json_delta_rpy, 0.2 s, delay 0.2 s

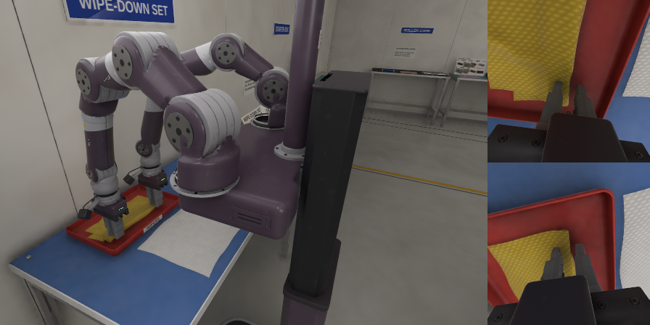R 449 -62 31, 0 1 -100, -100 3 0, 20. L 448 123 29, 1 0 -100, -100 4 -1, 20. Base. Camera -183 567 608, 36 -82 -44, -91 -42 2

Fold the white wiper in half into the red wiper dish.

{"right": {"position": {"x": -24.3, "y": -2.0, "z": 19.5}, "rotation": {"roll": -0.1, "pitch": 0.2, "yaw": 0.0}, "grip": 0.24}, "left": {"position": {"x": -23.9, "y": -0.8, "z": 19.2}, "grip": 0.26}}
